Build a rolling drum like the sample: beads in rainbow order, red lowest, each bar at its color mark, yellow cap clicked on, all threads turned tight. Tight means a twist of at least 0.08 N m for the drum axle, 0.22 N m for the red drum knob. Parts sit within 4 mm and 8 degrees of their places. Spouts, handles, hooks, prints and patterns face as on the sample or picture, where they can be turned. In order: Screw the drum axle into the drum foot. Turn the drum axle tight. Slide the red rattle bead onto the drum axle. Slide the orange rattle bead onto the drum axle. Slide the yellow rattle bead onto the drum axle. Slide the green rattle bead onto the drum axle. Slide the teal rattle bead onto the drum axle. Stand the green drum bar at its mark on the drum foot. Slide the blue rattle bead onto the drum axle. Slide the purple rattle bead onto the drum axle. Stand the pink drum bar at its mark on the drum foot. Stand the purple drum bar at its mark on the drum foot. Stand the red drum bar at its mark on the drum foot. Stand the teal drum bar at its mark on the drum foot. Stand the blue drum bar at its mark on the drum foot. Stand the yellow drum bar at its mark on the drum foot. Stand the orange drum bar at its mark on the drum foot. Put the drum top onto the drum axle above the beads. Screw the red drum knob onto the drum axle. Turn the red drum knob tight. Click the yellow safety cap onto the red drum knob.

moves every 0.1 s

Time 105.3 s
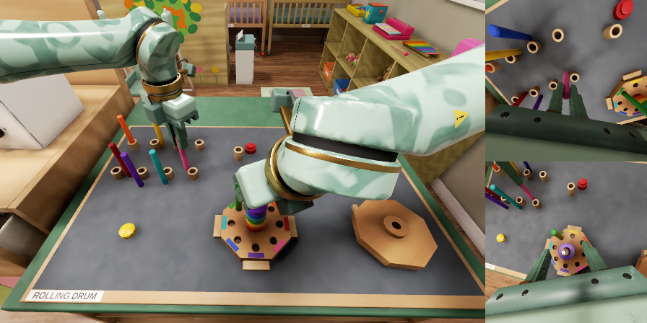C548 R509573304480587545591500541061e589514295 L464583342499600501581501441013e410522295 E500546

R529468497495500497500 L504468482
R540481497493500496500e539494476 L507467469
R546498496491500496500e543503474 L508471459
R548512496490500496500 L509476454
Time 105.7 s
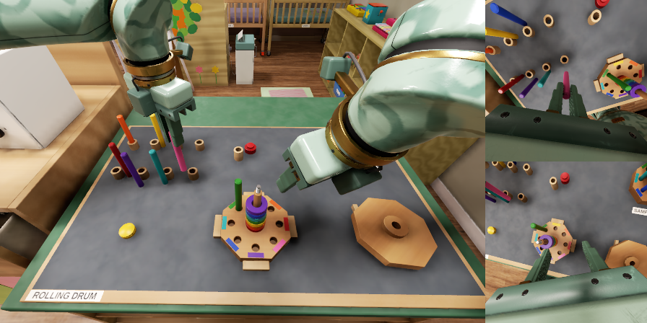C547 R527567303484593534591500541061e606511285 L467570328499600502581502441013e406515291 E500546

R548519496490500495500 L511481452
R547523496490500495500 L515483452
R547523496491501495500 L520482455
R547523496491501495500 L527482459
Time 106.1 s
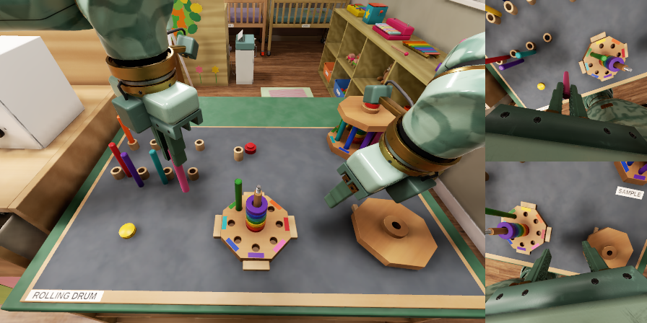C547 R548577301491597521591500541061e622519273 L475562308499600502581502441013e405510288 E500546

R546523496491500495500 L535482465
R544523496491500496500 L542482473
R542522496491500496500 L546482480
R540522497492500496500 L548486486
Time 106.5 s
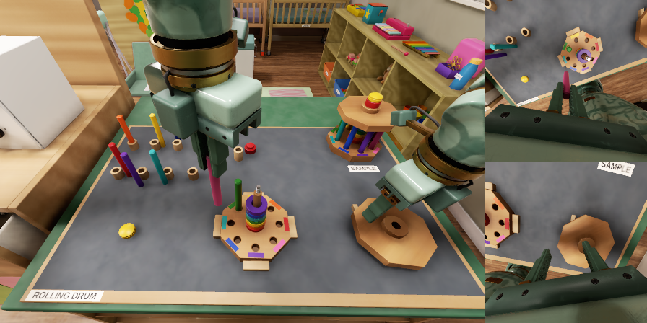C547 R567587300496600507591501541061e631527261 L494554298499600501581502441013e420504292 E500546

R536521497493500496500e511508481 L549493490
R527519497495500497500 L545505492
R516516499497500498500 L537518494
R507511499 L527528496
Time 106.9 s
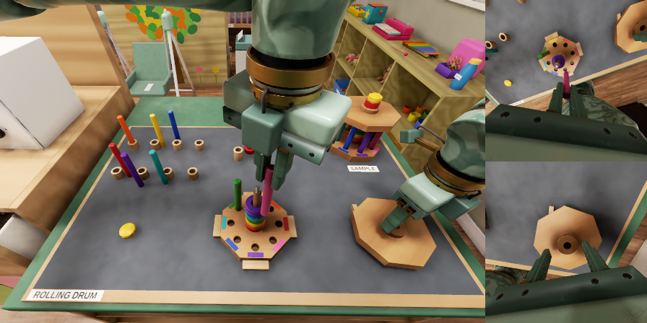C547 R577594299499600500591501541061e634531255 L510557295498600501581502441013e439504295 E500546

R502504500 L518534498
L511536498
L506535499
L503530499
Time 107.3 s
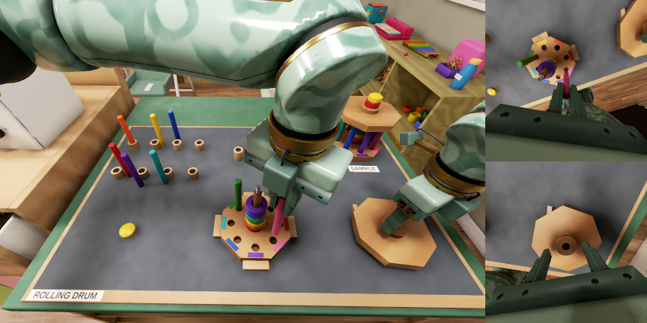C547 R577596299500600500591500541061e635531255 L516574295499600501581502441013e445513299 E500546

L501523500
L500515499
L500506499
hold
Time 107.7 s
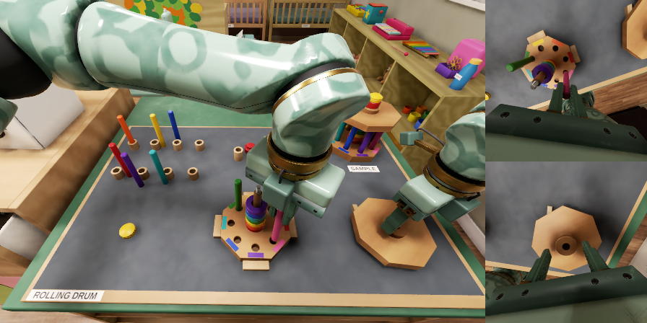C547 R577596299500600500591500541061e635531255 L517580295499600501581501441013e446517300 E500546

hold
L499504499
L499508499
L500509499
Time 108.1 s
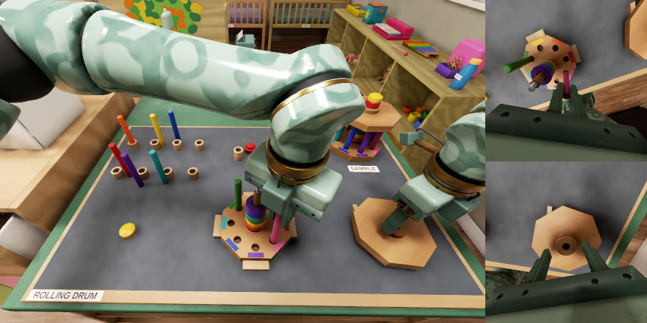C547 R577596299500600500591500541061e635531255 L516582294499600501581502441013e446518301 E500546

L500509500
L500509500
L500509499
L500505499
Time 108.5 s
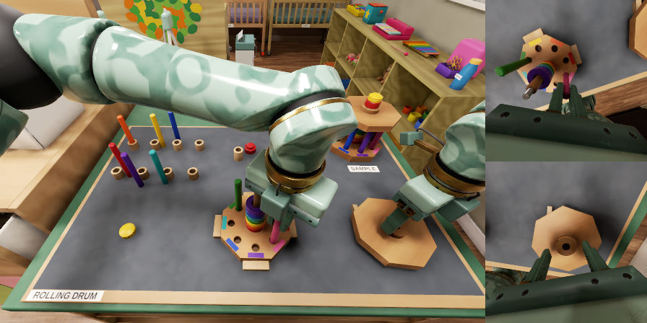C548 R577596299500600500591500541061e635531255 L516586294499600501581502441013e446520301 E500546

hold
hold
L500500500500500500517
hold
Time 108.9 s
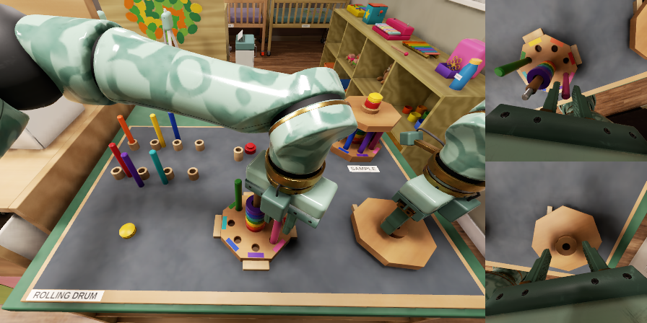C547 R577596299500600500591500541061e635531255 L516586295499600502581502441030e446520301 E500546

hold
hold
L500495499
L500486499
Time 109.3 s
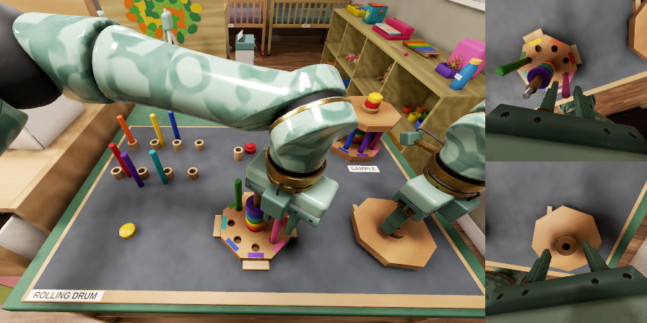C548 R577596299500600500591500541061e635531255 L517585294499600501581502441030e446520301 E500546

L499473500
L497460501
L491454504
L481454508
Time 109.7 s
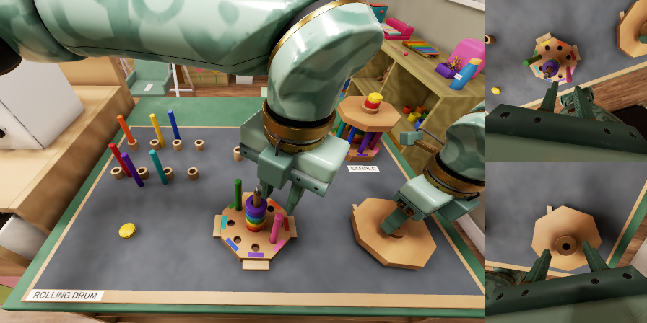C547 R577596299500600500591500541061e634531255 L515570296499600502581502441030e443511298 E500546

L469464513
L459479519
L453493522
L452503522
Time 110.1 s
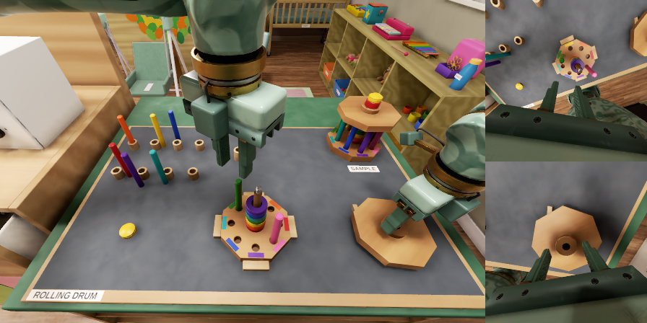C547 R577596299500600500591500541061e635531255 L495559304500600501581501441030e426505294 E500546

L452509522
L452512522
L452512522
L452512523
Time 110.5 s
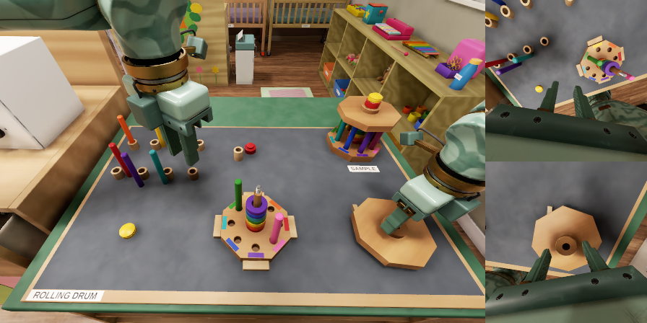C547 R577596299500600500591500541061e635531255 L474564314500600501581501441030e408509290 E500546

L453513522
L453513522
L454512522
L455512521
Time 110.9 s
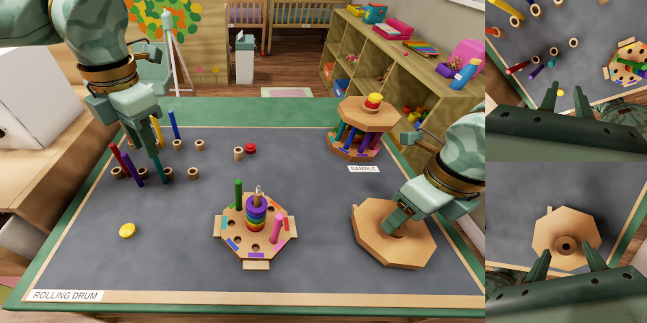C547 R577596299500600500591500541061e635531255 L453570324500600500581501441030e395514283 E500546

L458513520
L462514518
L470514514
L481513509
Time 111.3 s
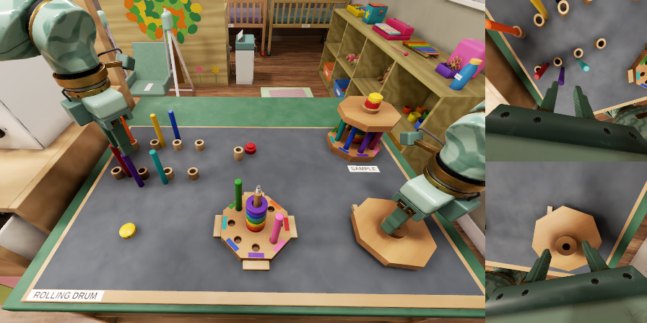C547 R577596299500600500591500541061e635531255 L439575330499600500581501441030e388518279 E500546

L491510504
L497504501
hold
hold
hold
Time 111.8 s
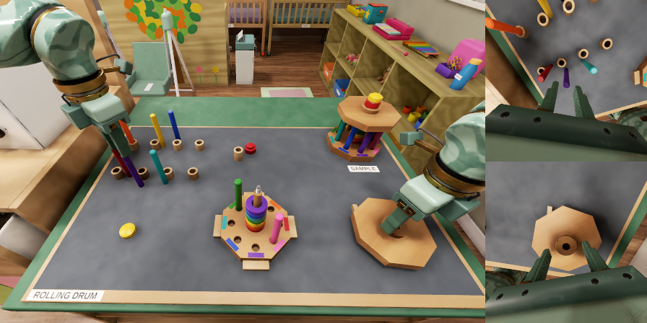C547 R577596299500600500591500541061e635531255 L436578331499600500581501441030e387519279 E500546

L501506499
L501512499
L500516499
L499517500
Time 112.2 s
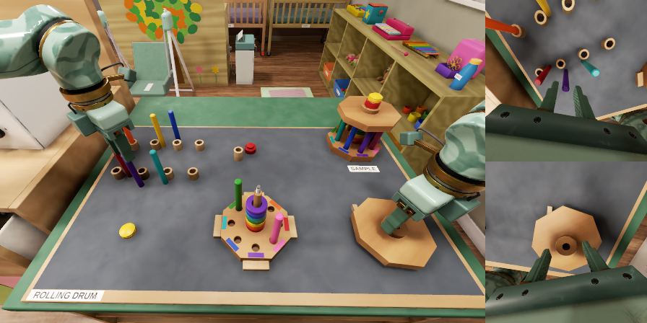C547 R577596299500600500591500541061e635531255 L437582331499600501581501441030e387522279 E500546

L500513500
L500508499
L500504499
hold
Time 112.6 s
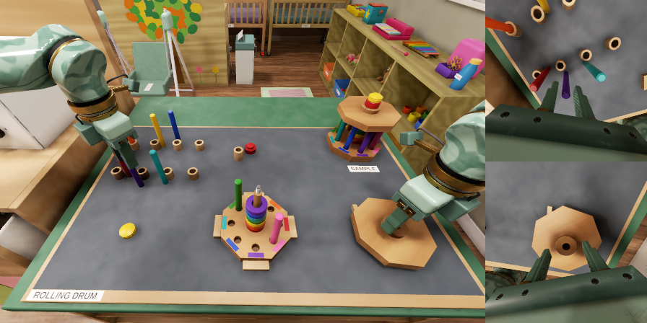C547 R577596299500600500591500541061e635531255 L437587331499600501581501441030e387524280 E500546

hold
hold
L500499500500500500470
hold
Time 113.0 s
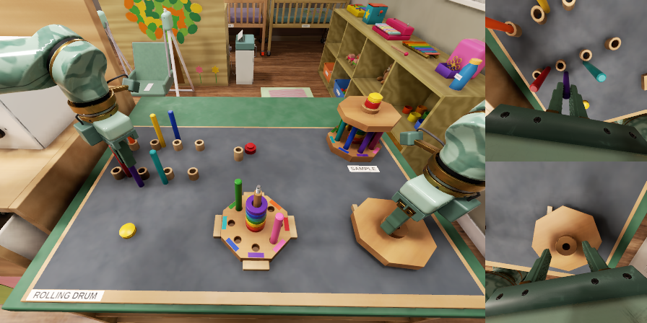C547 R577596299500600500591500541061e635531255 L437587331499600500581501441013e387524280 E500546

hold
hold
hold
hold
L500494499
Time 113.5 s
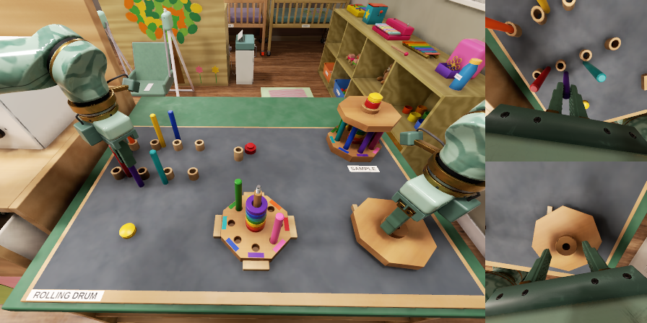C547 R577596299500600500591500541061e635531255 L437587331499600500581501441013e387524280 E500546

L501485499
L509478494
L523474486
L535477479e512485506
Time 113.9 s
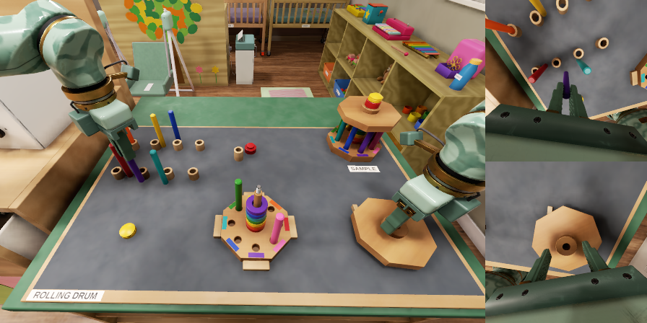C547 R578596299500600500591500541061e635531255 L440580329499600501581501441013e389520280 E500546

L542485474e516488509
L546493472e520492514
L547499472
L548500472
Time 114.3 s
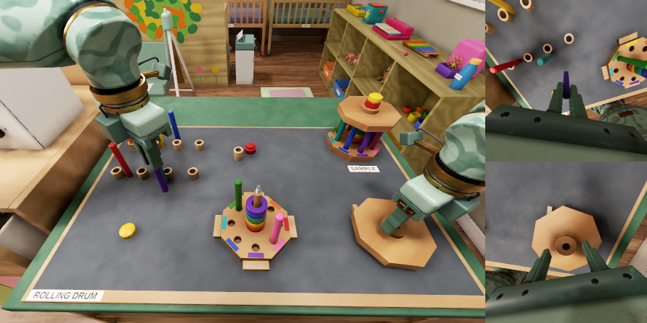C548 R577596299500600500591500541061e635531255 L461575317498600501581502441013e397516285 E500546

L548500472
L548500472
L548501472
L547502472
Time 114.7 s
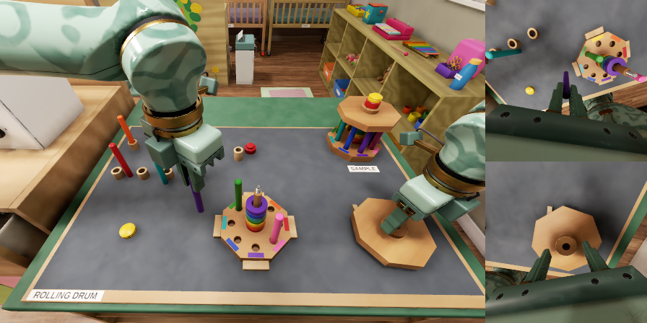C547 R577596299500600500591500541061e635531255 L480575307498600501581502441013e412515294 E500546

L546502473
L543503475
L540504476500500499500
L532506481
